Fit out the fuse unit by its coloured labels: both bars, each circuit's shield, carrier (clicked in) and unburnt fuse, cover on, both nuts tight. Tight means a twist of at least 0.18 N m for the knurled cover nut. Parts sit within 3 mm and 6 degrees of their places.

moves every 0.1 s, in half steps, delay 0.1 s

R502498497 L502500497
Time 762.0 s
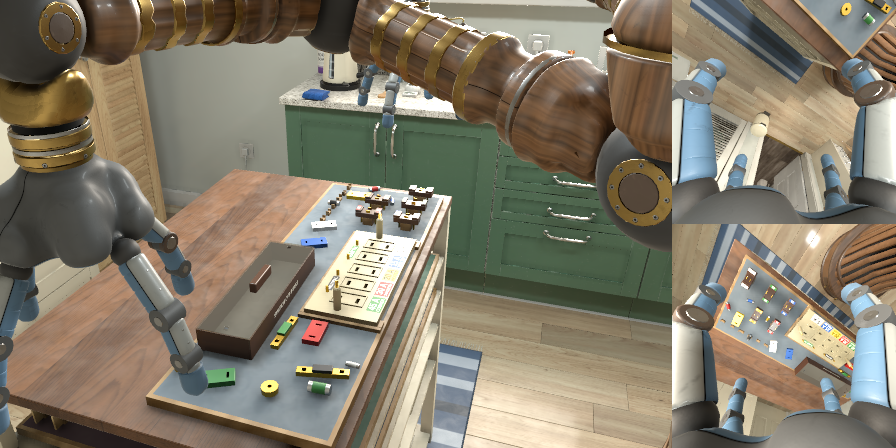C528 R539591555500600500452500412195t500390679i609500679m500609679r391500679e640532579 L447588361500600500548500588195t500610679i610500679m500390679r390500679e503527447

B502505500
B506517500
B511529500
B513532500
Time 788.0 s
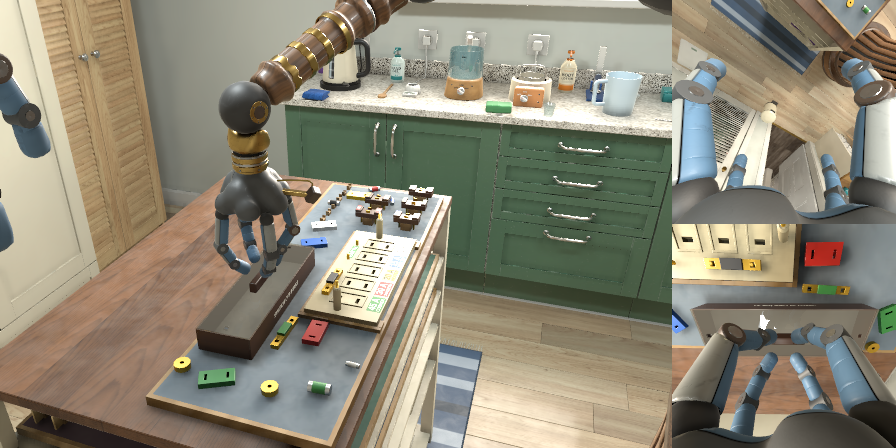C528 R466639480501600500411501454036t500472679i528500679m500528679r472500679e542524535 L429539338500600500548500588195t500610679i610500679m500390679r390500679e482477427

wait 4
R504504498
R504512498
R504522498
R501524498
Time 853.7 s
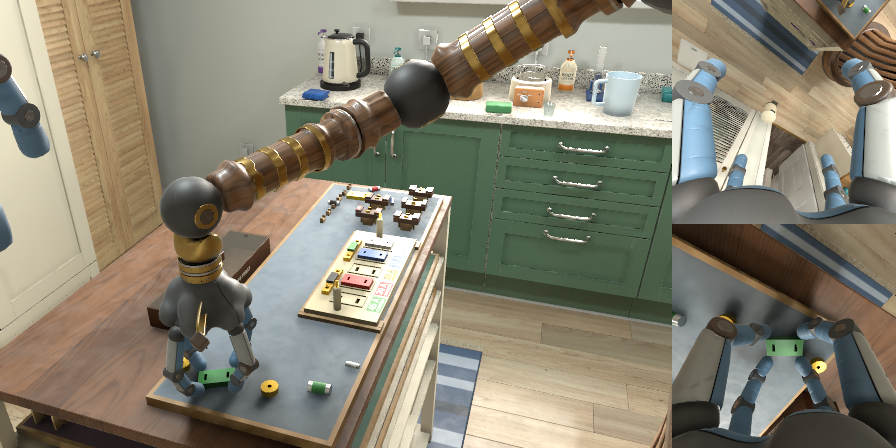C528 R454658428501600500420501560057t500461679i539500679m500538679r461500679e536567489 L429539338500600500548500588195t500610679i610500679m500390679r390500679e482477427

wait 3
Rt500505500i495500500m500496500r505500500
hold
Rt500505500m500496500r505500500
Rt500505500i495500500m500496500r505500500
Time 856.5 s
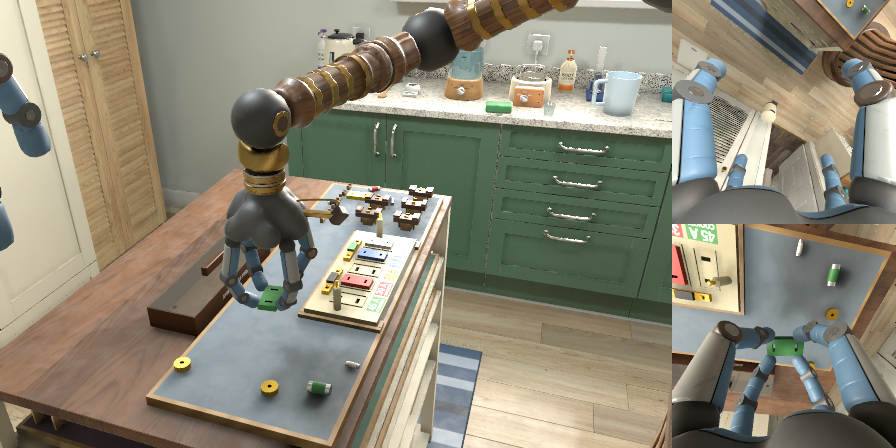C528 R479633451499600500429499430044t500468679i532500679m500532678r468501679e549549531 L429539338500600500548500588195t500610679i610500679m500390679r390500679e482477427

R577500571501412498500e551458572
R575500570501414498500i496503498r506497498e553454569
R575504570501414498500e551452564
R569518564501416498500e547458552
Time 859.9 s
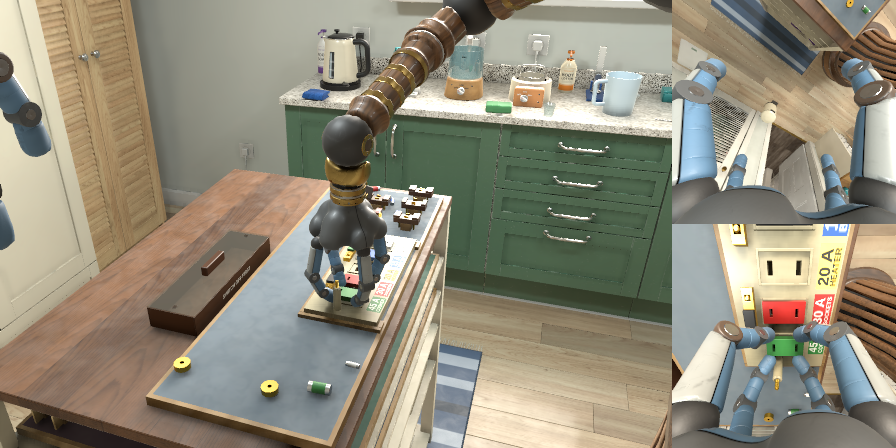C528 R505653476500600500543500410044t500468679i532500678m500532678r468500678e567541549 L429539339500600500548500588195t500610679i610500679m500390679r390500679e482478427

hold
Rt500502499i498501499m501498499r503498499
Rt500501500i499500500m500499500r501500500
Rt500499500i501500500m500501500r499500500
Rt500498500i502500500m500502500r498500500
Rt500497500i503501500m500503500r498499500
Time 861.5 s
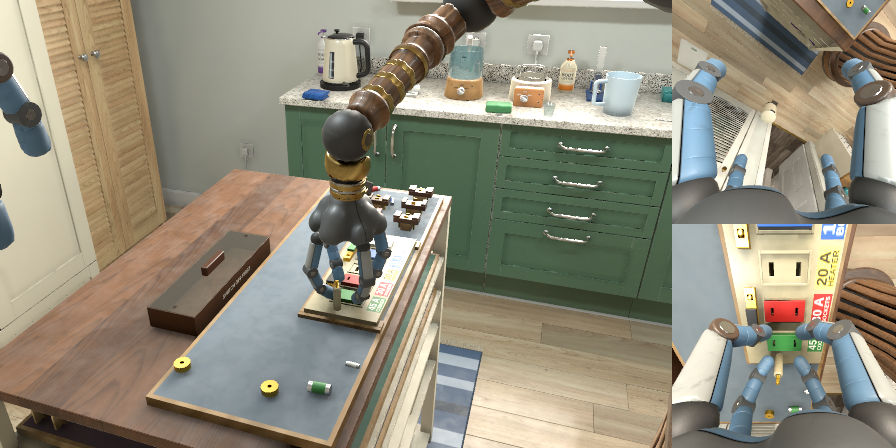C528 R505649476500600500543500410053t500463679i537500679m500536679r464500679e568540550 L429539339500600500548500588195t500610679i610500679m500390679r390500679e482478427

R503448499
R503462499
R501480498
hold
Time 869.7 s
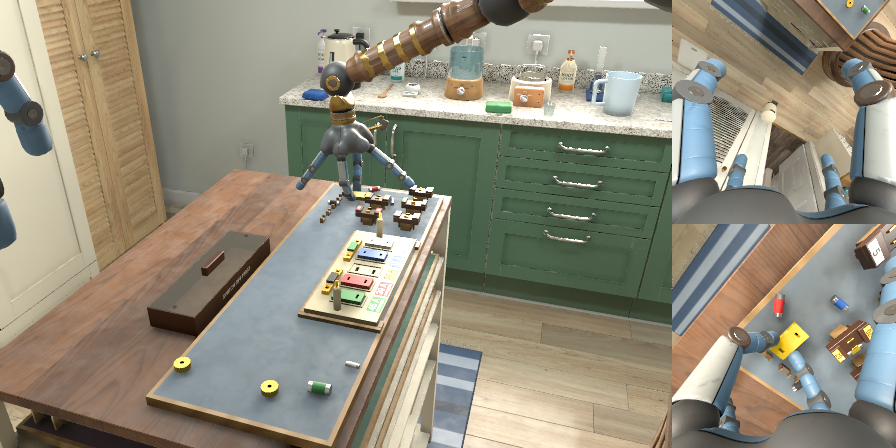C528 R511658595513599496470500404026t500478679i643500660m500523679r356500659e587539559 L429539339500600500548500588195t500610679i610500679m500390679r390500679e482478427

Ri493500506
Ri493500505m500496498r501500500
hold
R502492497
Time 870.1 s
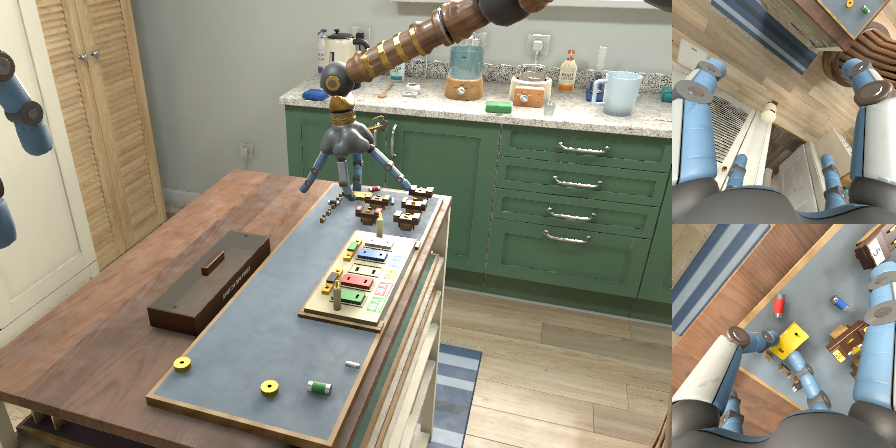C528 R511658595513599496470500404026t500478679i635500667m500523679r365500667e587539559 L429539339500600500548500588195t500610679i610500679m500390679r390500679e482478427

R502482497
R495468488
R484458468i499500501
R468464438e479480500
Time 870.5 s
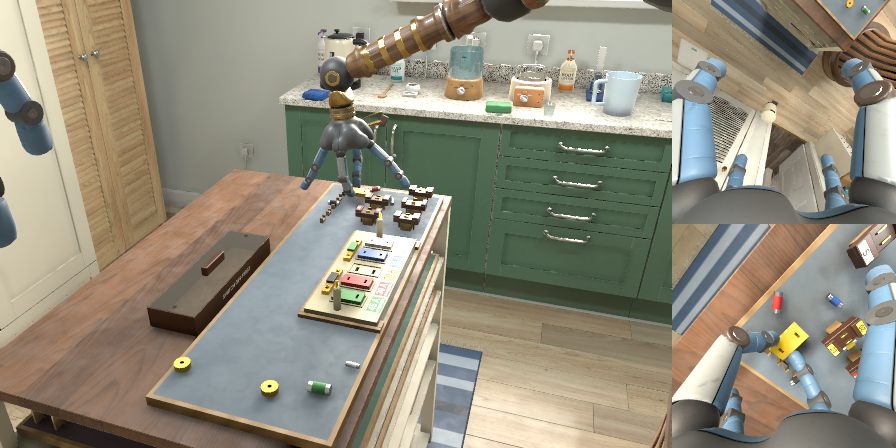C528 R510653593513599496470500404026t500477679i632500668m500523679r368500669e588537561 L429539339500600500548500588195t500610679i610500679m500390679r390500679e482477427

R452482411e460490489
R440494395e449500480
R439498389e445508476
R442498391e446508474
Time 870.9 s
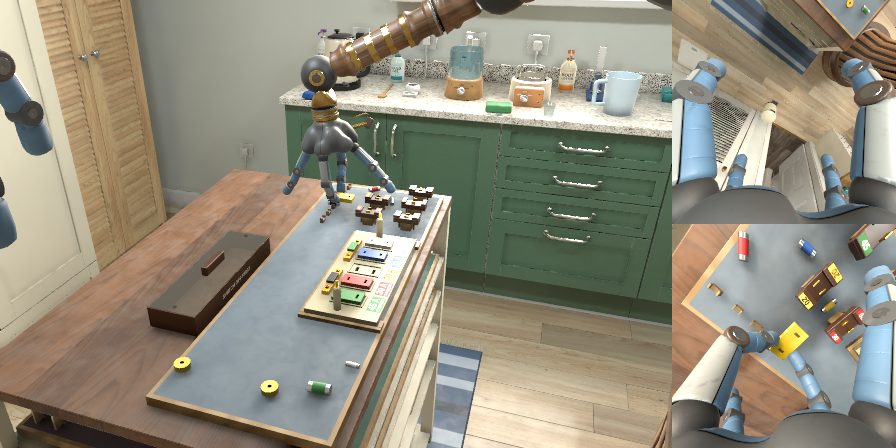C528 R499650574513599496470500404026t500477679i632500669m500523679r368500669e583533560 L429539339500600500548500588195t500610679i610500679m500390679r390500679e482477427

R443498394e442510469
R450500405e444512468
R459506422e449514469
R472514445
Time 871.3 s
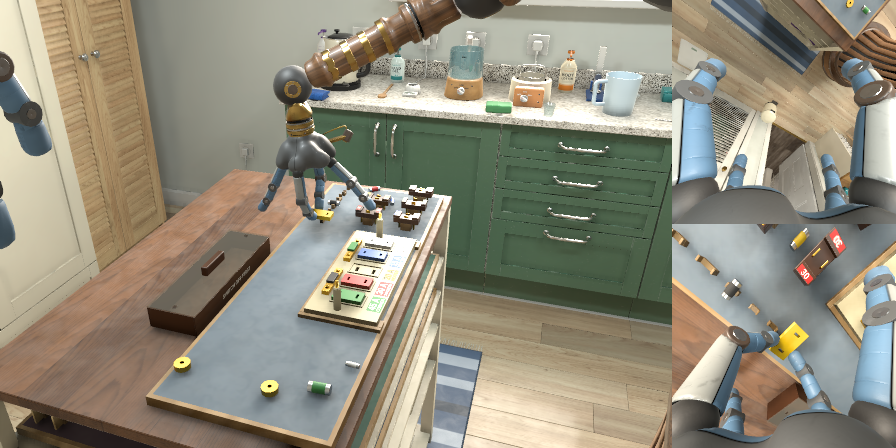C528 R487651553513599496470500405026t500477679i632500669m500523679r368500669e573534555 L429539339500600500548500588195t500610679i610500679m500390679r390500679e482477427

R482522467
R494524483
R499520493
R502510497
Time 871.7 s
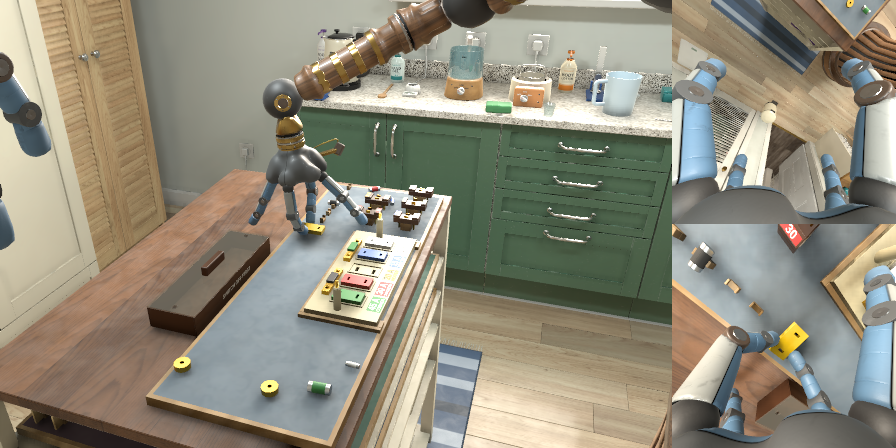C528 R483656547514599496470500404026t500477679i632500669m500523679r368500669e568538551 L429539339500600500548500588195t500610679i610500679m500390679r390500679e482477427

R501504498
R503502499
R501502498
R501502498
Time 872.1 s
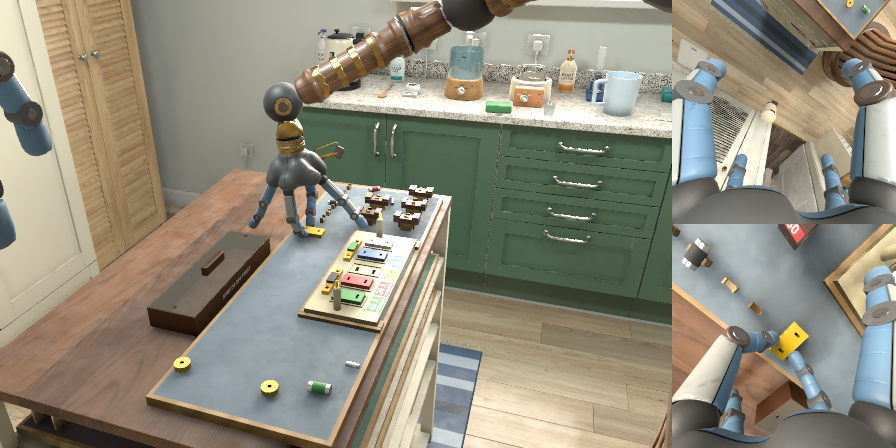C528 R483657547513599496470500404026t500477679i632500669m500523679r368500669e567539550 L429539339500600500548500588195t500610679i610500679m500390679r390500679e482477427

hold
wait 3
R503498499
R504500500
hold
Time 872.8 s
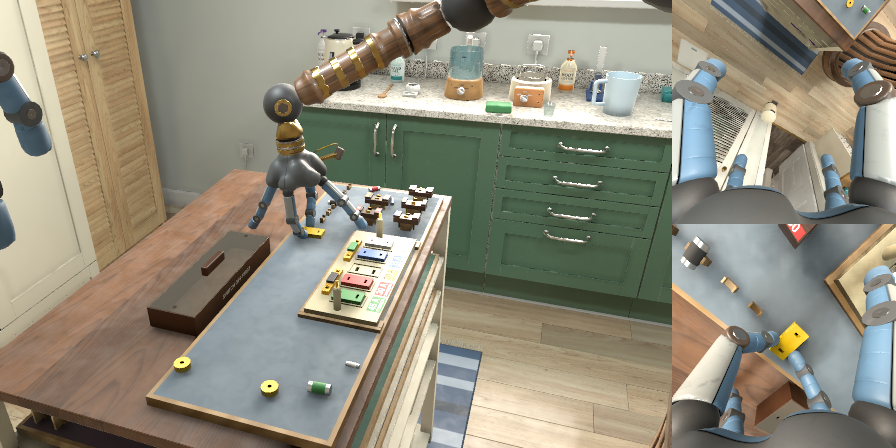C528 R483658547513599496470500404026t500477679i632500669m500523679r368500669e567539550 L429539339500600500548500588195t500610679i610500679m500390679r390500679e482477427

hold
hold
Rt500501499m500498499r497500498
Rt500499500m500500501r499500500
Rm500501500
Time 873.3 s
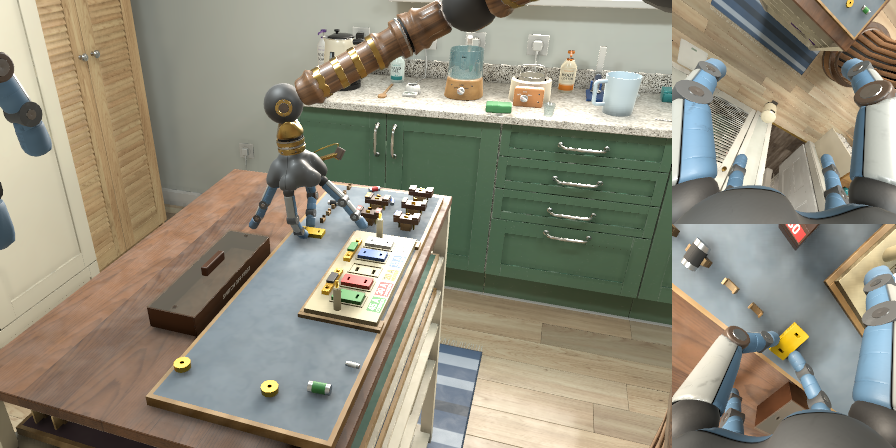C528 R483658547513599496470500404026t500477678i632500669m500523679r368500669e567539550 L429539339500600500548500588195t500610679i610500679m500390679r390500679e482477427

Rt500498500m500502500
Rt500498500m500503500r502500501
Rt500497500m500504500r500500501
Rt500496500m500504500
Rm500505501
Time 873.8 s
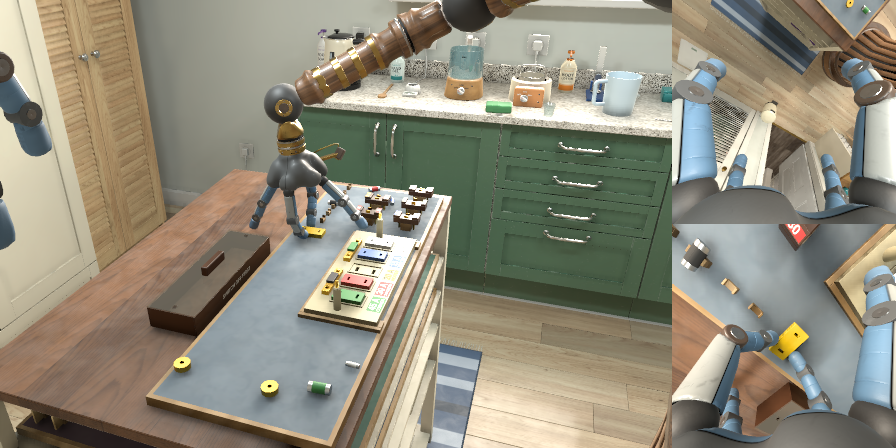C528 R483658547513599496470500404030t500475678i632500669m500525678r369500669e567539550 L429539339500600500548500588195t500610679i610500679m500390679r390500679e482477427

Rt500497501
Rt500498501
Rt500498501m500503501
Rr497500498
hold
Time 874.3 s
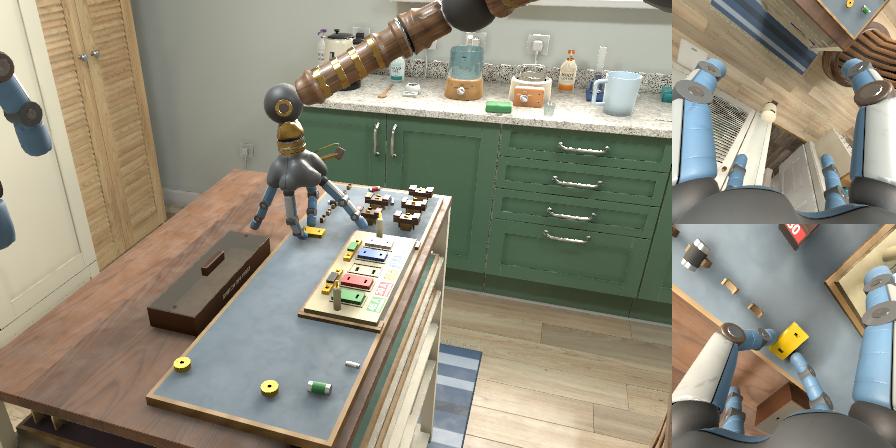C528 R483658547513599496470500404036t500473678i632500669m500528679r371500671e567539550 L429539339500600500548500588195t500610679i610500679m500390679r390500679e482477427

R501494498
R501486498t500499501
R501478498i504500497m500499500r496500497
R504474498t500501500i509500493r492500494
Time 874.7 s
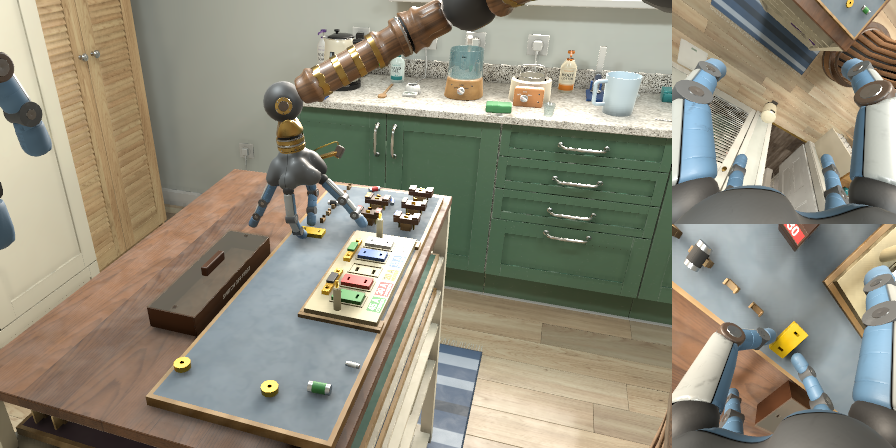C528 R483656547513599496470500404039t500471679i632500669m500530679r368500669e568539550 L429539339500600500548500588195t500610679i610500679m500390679r390500679e482477427

R502478497i511500492r489500491
R501488498i510500493m500499500
Ri506500495r492500493
Ri503500497r495500496
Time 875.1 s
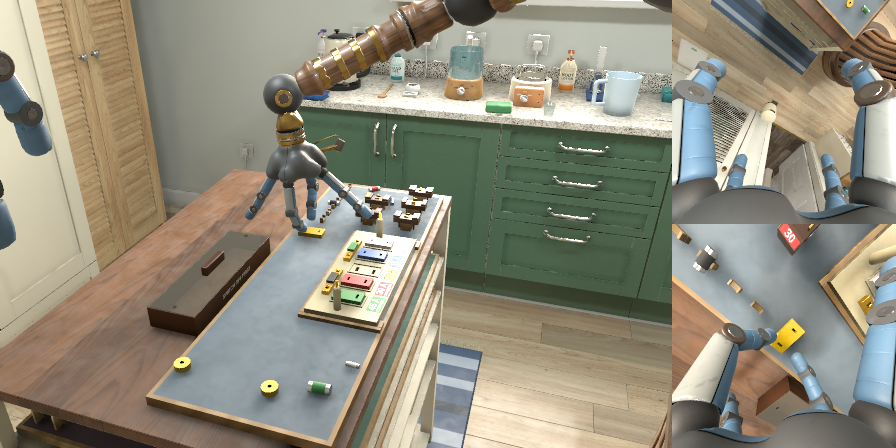C528 R483653547513599496470500404037t500472679i644500660m500528679r360500663e568537552 L429539339500600500548500588195t500610679i610500679m500390679r390500679e482477427

Rr495500496
Rt500496501i502500498m500504501r498500498
Rt500477506i494500504m500523506r508500506
Rt500449507i481500512m500553507r521500513
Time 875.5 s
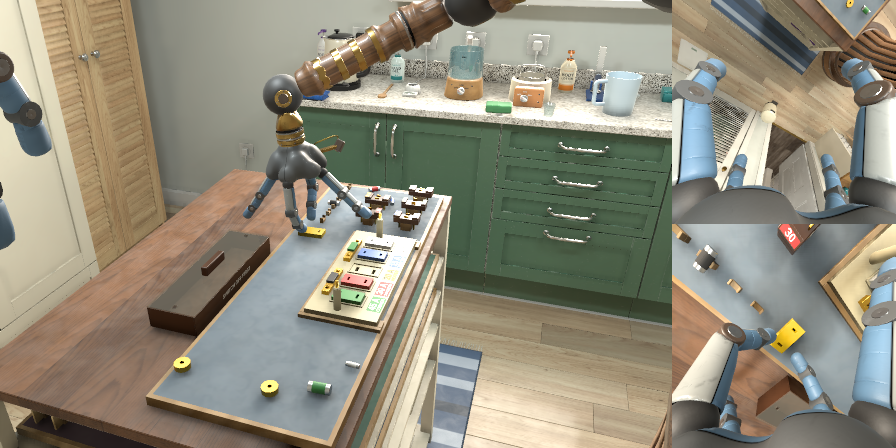C528 R483653547513599496470500404040t500470680i642500661m500530679r358500661e568537552 L429539339500600500548500588195t500610679i610500679m500390679r390500679e482477427

Rt500434501i475500514m500570500r527500515
Rt500442494i476500511m500561494r524500511
Ri485500506
Rt500484495
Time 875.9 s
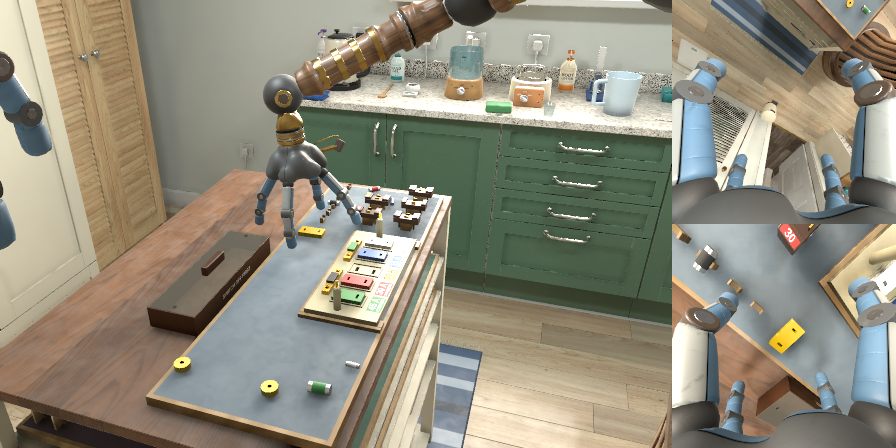C528 R483653547513599496470500404182t500399682i615500677m500600682r387500678e568537552 L429539339500600500548500588195t500610679i610500679m500390679r390500679e482477427

hold
hold
R503492499502510501500t500514500i494500500m500496500r505500500e492494498
R504488498505522503500t500515500i489500500m500490500r511500500
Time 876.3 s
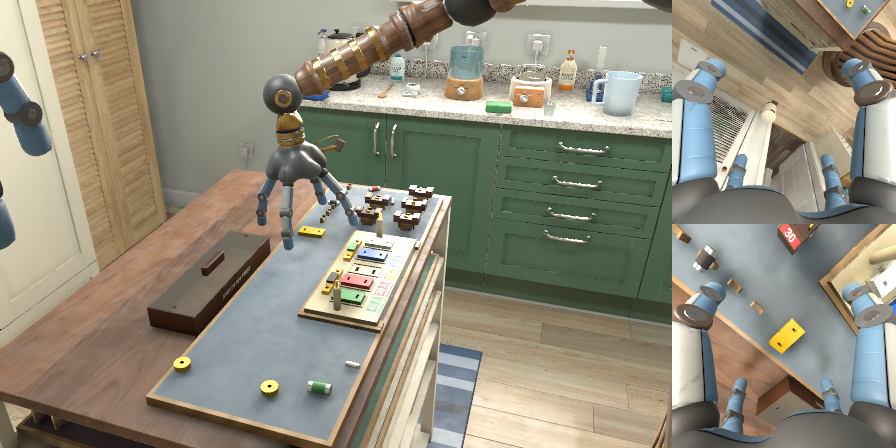C528 R483653547513599496468500405195t500392679i609500679m500609679r391500679e569536552 L429539339500600500548500588195t500610679i610500679m500390679r390500679e482477427

R504484498505530503500i488500500m500489500r512500500
R504486498504534505500t500506500i489500500m500490500r511500500
R504484498506536506500t500504500i489500500m500490500r511500500
R506484497506536506500t500504500i489500500m500490500r511500500
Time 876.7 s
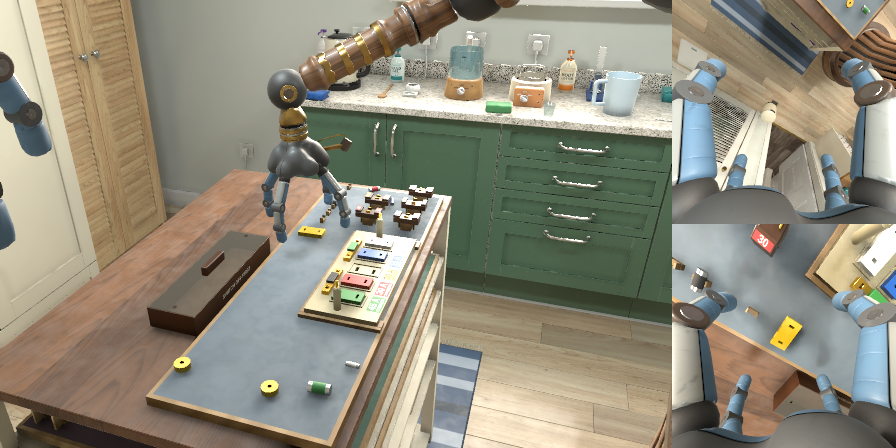C528 R483650547509600498445503416169t500407679i594500679m500595679r406500679e572535555 L429539339500600500548500588195t500610679i610500679m500390679r390500679e482477427

R506482497504536505500t500505500i489500500m500490500r511500500e512496507
R506484497503536506500t500506500i489500500m500490500r511500500e511492509
R511488497503536506500t500507500i489500500m500490500r512500500
R514492496503534506500t500507500i489500500m500489500r512500500
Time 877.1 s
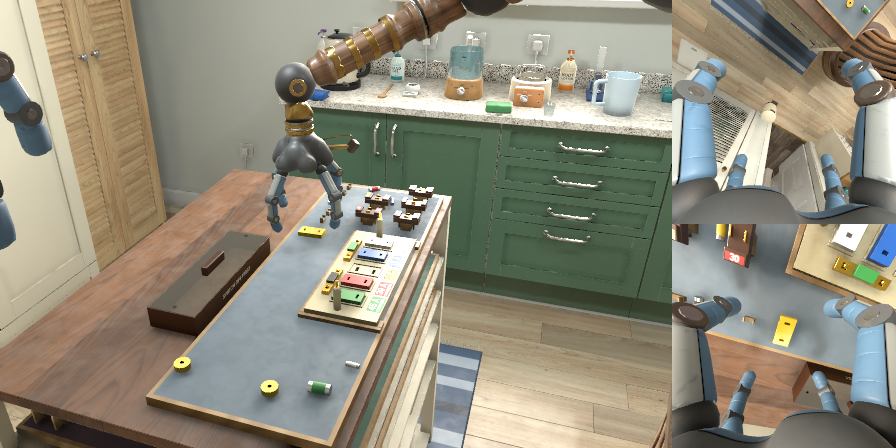C528 R485647547504600499424502435150t500413679i580500679m500583679r420500679e577533558 L429539339500600500548500588195t500610679i610500679m500390679r390500679e482478427

R512498495502534505500t500508500i488500500m500489500r512500500
R512504495502534505500t500508500i488500500m500489500r512500500
R509514496501522503500t500509500i488500500m500489500r512500500
R504522498t500509500i488500500m500488500r512500500
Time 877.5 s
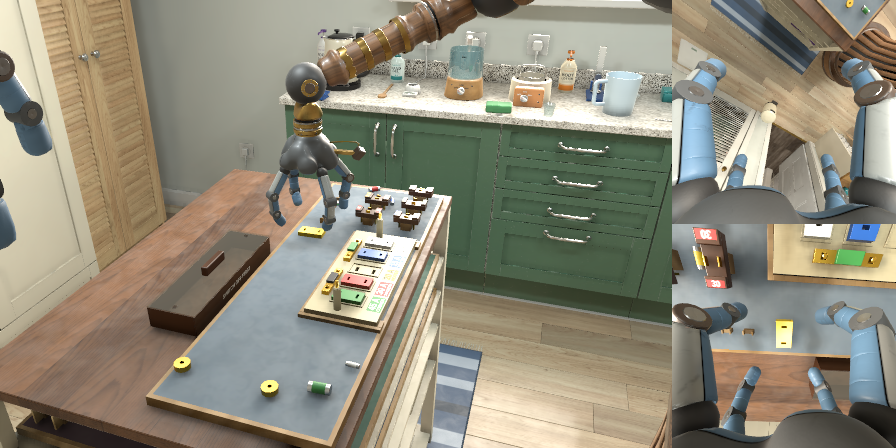C528 R486648546500600500412500453130t500422679i568500679m500571679r432500679e581534559 L429539339500600500548500588195t500610679i610500679m500390679r390500679e482478427

R501522498t500509500i488500500m500488500r512500500e485512489
R501514498t500511500i488500500m500488500r512500500
R501506498t500512500i488500500m500487500r512500500
R502504497t500512500i487500500m500487500r513500500
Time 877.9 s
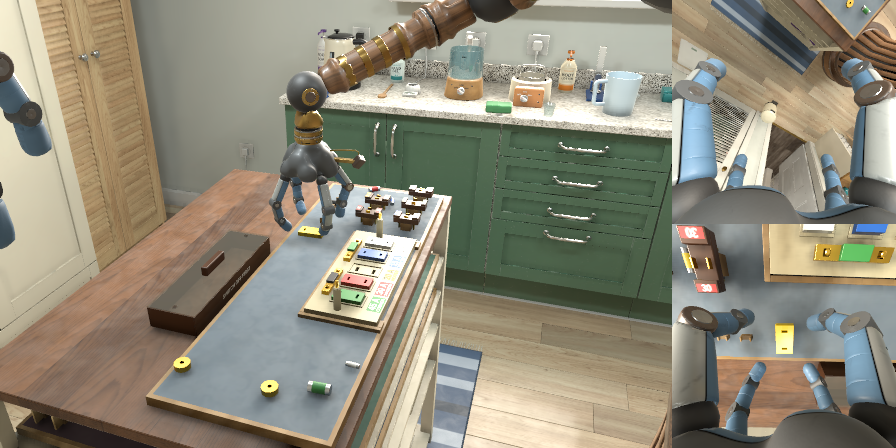C528 R486652546500600500411500454104t500434679i555500679m500558679r446500679e581536558 L429539339500600500548500588195t500610679i610500679m500390679r390500679e482478427

Rt500512500i487500500m500487500r513500500
Rt500513500i493500500m500487500r506500500
Rt500513500i494500500m500493500r506500500
Rt500513500i496500500m500494500
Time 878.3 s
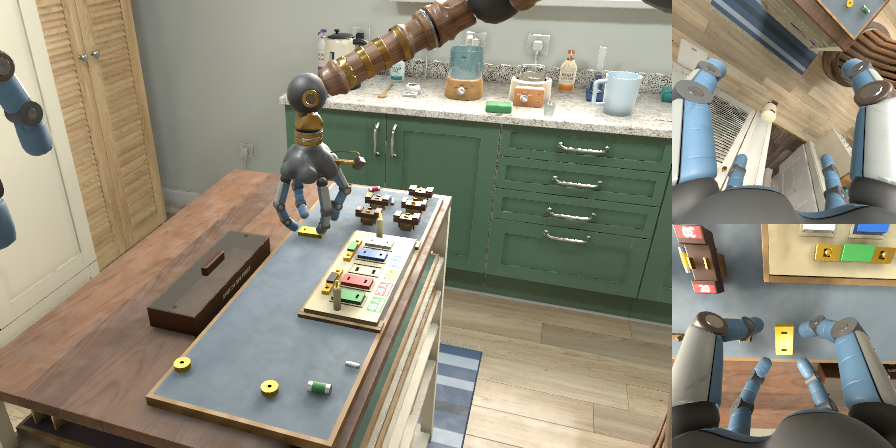C528 R486652546500600500411500454070t500452679i542500679m500541680r458500679e581537558 L429539339500600500548500588195t500610679i610500679m500390679r390500679e482478427

Rt500504499i492500498m500492498r508500498
Rt500513494i477500490m500477490r523500490
Rt500502499i498500499m500498499r502500499
Rt500511497i489500496m500489495r511500496
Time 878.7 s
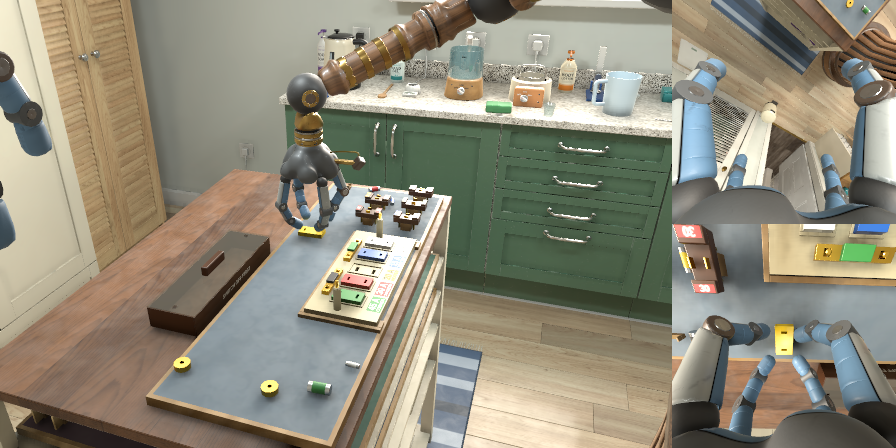C528 R486652546500600500411500454045t500463676i528500675m500528675r472500675e581537558 L429539339500600500548500588195t500610679i610500679m500390679r390500679e482478427

Rt500495503i512500505m500512505r488500505
Rt500498502
hold
hold
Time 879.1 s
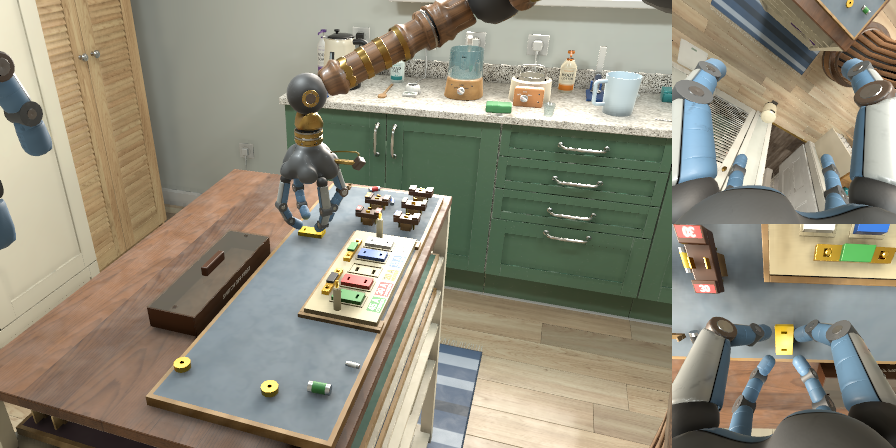C528 R486652546500600500411500454054t500462678i535500678m500535678r465500678e581537558 L429539339500600500548500588195t500610679i610500679m500390679r390500679e482478427

R501502498
R501506498m500501500
R501514498
R502520497i501500500
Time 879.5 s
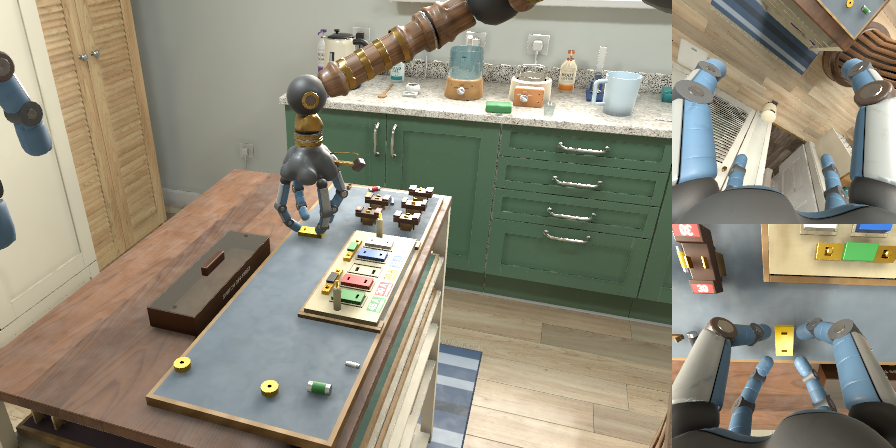C528 R486654546500600500411500454057t500462679i538500679m500538679r462500679e580538557 L429539339500600500548500588195t500610679i610500679m500390679r390500679e482478427

R502520497
R501514498
R501506498
hold
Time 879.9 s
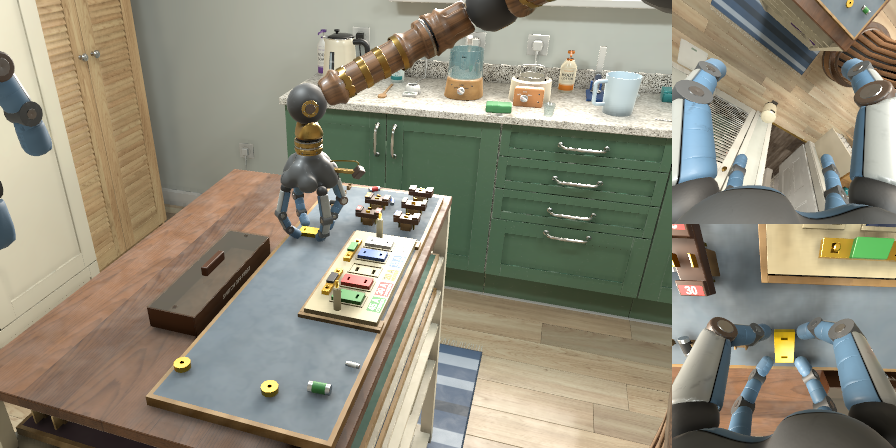C528 R486658546500600500411500454057t500462679i538500679m500538679r462500679e580540556 L429539339500600500548500588195t500610679i610500679m500390679r390500679e482478427

Rr499500500
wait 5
Rt500504500i495500500m500495500r504500500
hold
Rt500504500m500495500r505500500
Rt500504500i495500500m500495500r505500500
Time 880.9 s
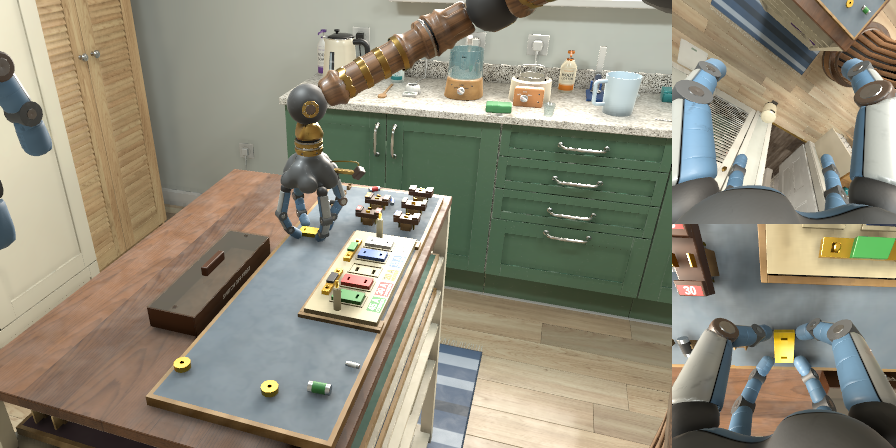C528 R486658546500600500411500454051t500464679i536500679m500535679r464500679e580541556 L429539339500600500548500588195t500610679i610500679m500390679r390500679e482478427

Rt500504500i495500500m500495500r505500500
Rt500502500i498500500m500499500r500501500
Rt500502499i496500498m500495498r504500498
Rt500503498i494500497m500494497r506500497
hold
Ri495499498
Rr505501498
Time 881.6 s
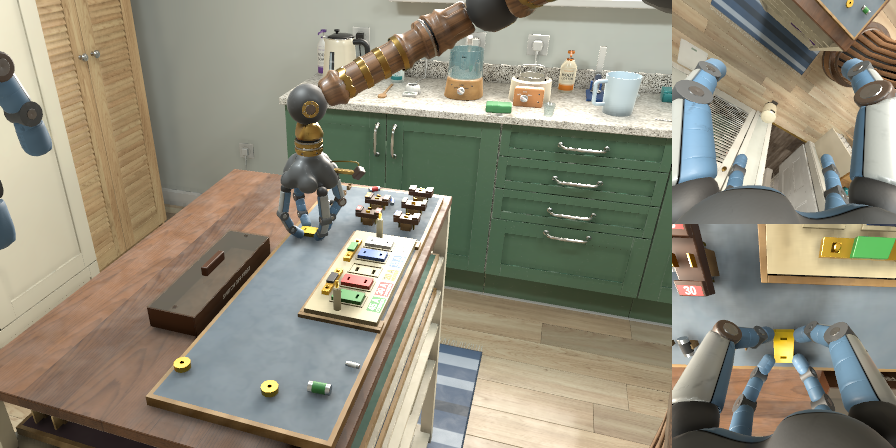C528 R486658546500600500411500454044t500467678i532501678m501531678r468499678e580541556 L429539339500600500548500588195t500610679i610500679m500390679r390500679e482478427

hold
Rm499496498
R501492498
R502484497
R506470490
R516456477e505474512
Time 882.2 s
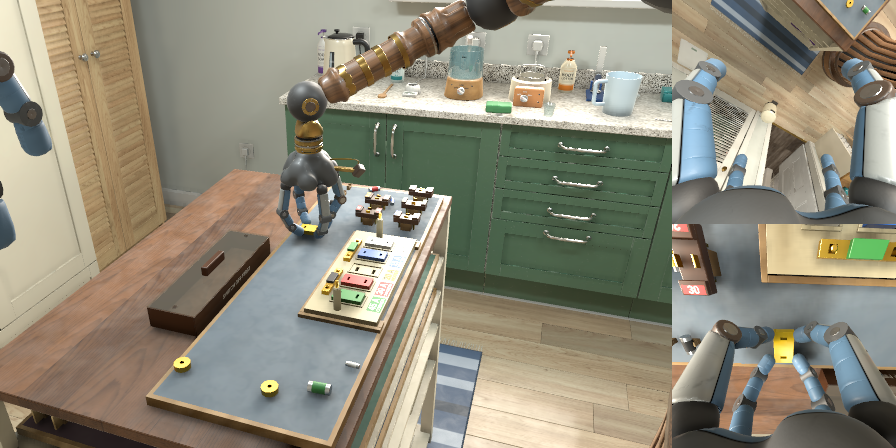C528 R486656546500600500411500454044t500467678i532501678m501531678r468499678e580540556 L429539339500600500548500588195t500610679i610500679m500390679r390500679e482478427

R531456453i496498498m498496498r504502498e514474515
R549470426500502500500e524486514
R561486404e525500509
R564494399e520508505
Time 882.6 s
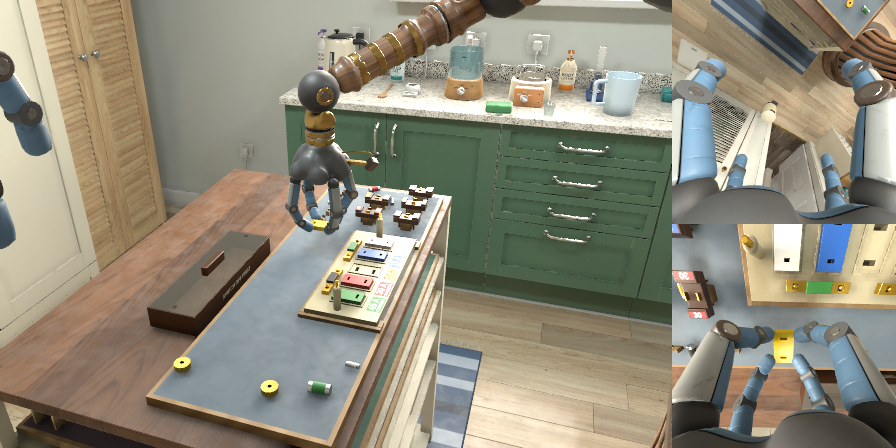C528 R496648531500600500411500455044t500467678i532500678m500531678r468499678e587535561 L429539339500600500548500588195t500610679i610500679m500390679r390500679e482477427

R564498399e513512501
R562500402e511518497
R556500410498502499500e505516496
R547500425
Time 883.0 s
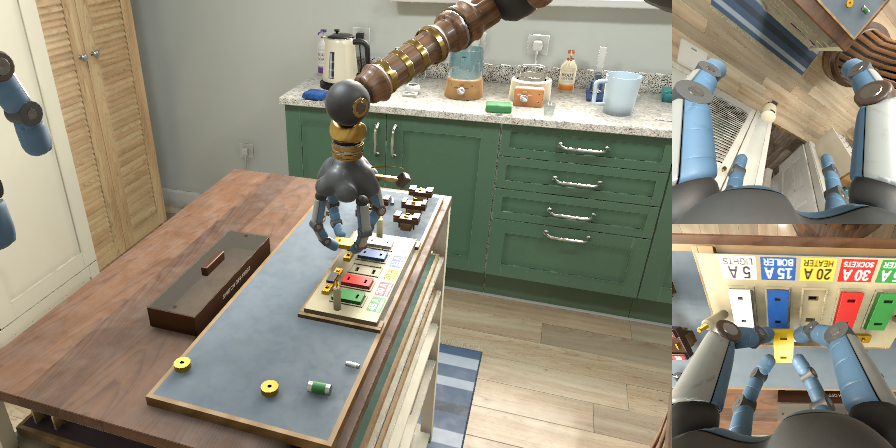C528 R507648512499600500411500455044t500467678i532500678m500531678r468499678e590537561 L429539339500600500548500588195t500610679i610500679m500390679r390500679e482478427

R535500446
R526504462
R517510475t500503499i496497499m498496499
R510512487
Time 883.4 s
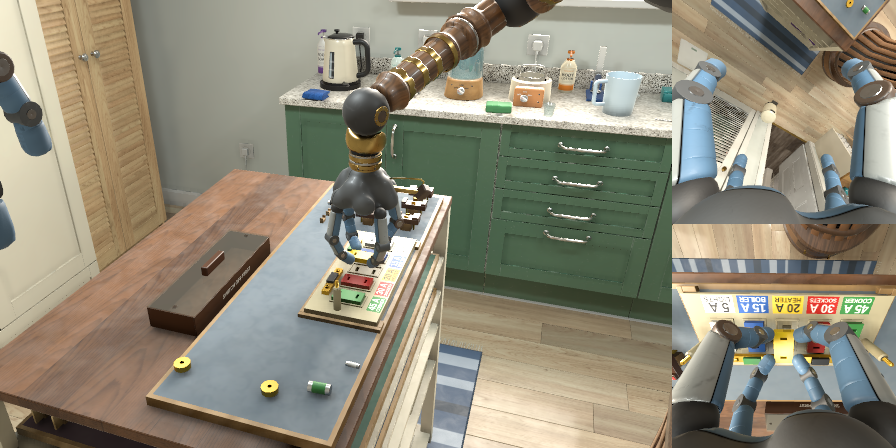C528 R514649501500600500410500455044t500467678i532500678m500531678r468499678e591539561 L429539339500600500548500588195t500610679i610500679m500390679r390500679e482478427

R503510495
R502506497
hold
hold
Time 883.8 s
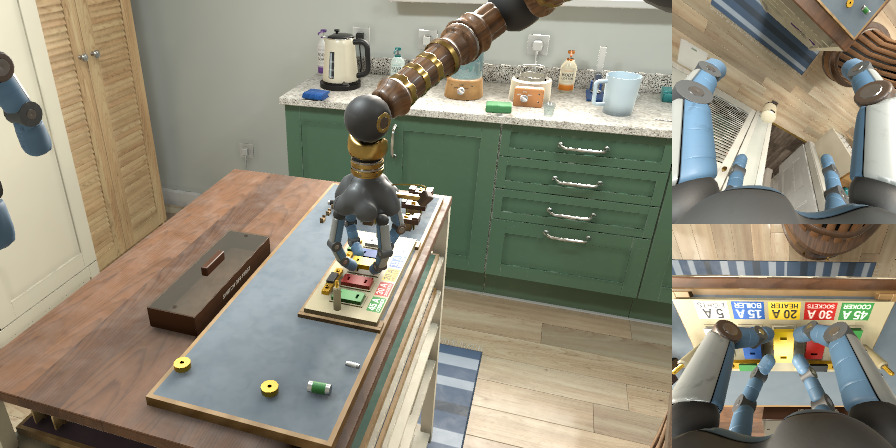C528 R515651500500600500410500455045t500467679i532500679m500531678r468499678e591541560 L429539339500600500548500588195t500610679i610500679m500390679r390500679e482478427

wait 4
R500502500500502500500
R498504499t500504498i496497498m497496499
R499508497
R501508498
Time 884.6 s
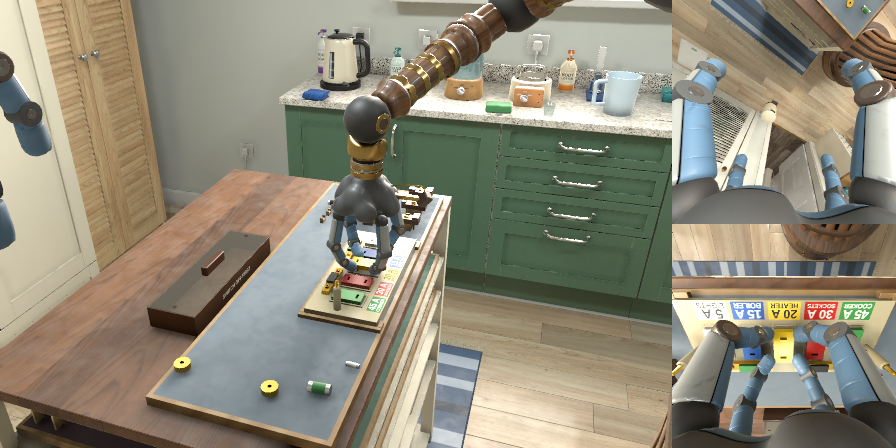C528 R514652500500600499410500456045t500467678i532500679m500531678r468499678e591542560 L429539339500600500548500588195t500610679i610500679m500390679r390500679e482478427

hold
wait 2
Rt500502499i498499499m498498499r502501499
Rt500500501i499500500m500499500r501500500
R501500498t500499500i501500500m500501500r499500500
